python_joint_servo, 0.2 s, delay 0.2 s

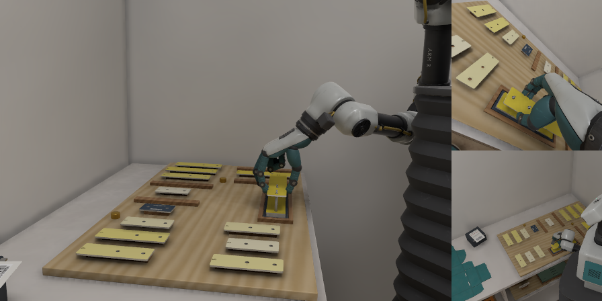R joints -23 9 123 -19 -73 45, 303 -329 78, 0 -4 -100, 78 -62 2, 37, tips 15 21 124, 24 72 125, 6 72 125, -10 43 56, -22 42 51. Torso joints 443. Base. Camera 867 391 341, -50 -84 -20, -86 51 2
arm.servo_j([-0.400, 0.158, 2.144, -0.337, -1.268, 0.784])
arm.gripper.move(0.037)
arm.move_thumb(0.015, 0.021, 0.124)
arm.move_index(0.024, 0.072, 0.125)
arm.move_middle(0.006, 0.072, 0.125)
arm.move_ring(-0.010, 0.043, 0.056)
arm.move_little(-0.022, 0.042, 0.051)
torso.move(0.443)
base.move(0.000, 0.000, 0.000)

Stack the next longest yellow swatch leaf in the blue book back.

arm.servo_j([-0.400, 0.152, 2.128, -0.343, -1.252, 0.786])
arm.gripper.move(0.022)
arm.move_thumb(0.017, 0.043, 0.119)
arm.move_index(0.023, 0.062, 0.123)
arm.move_middle(0.006, 0.062, 0.122)
arm.move_ring(-0.010, 0.042, 0.056)
